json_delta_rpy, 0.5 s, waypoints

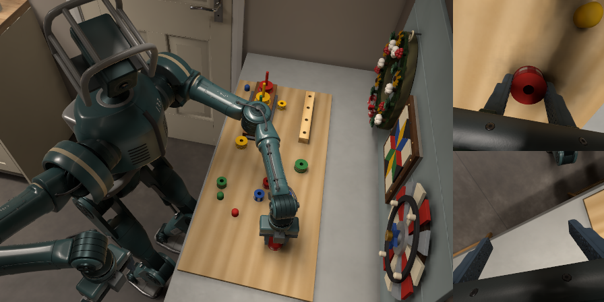R 291 -389 240, 0 0 -100, 0 100 0, 110. L 552 0 36, 0 1 -100, 91 42 1, 45. Base. Camera 660 -532 1121, -30 56 -78, 88 48 0

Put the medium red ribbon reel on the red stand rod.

{"right": {"position": {"x": -0.1, "y": 0.0, "z": 0.0}}, "left": {"position": {"x": -33.3, "y": 65.7, "z": 46.3}, "grip": 0.32}}
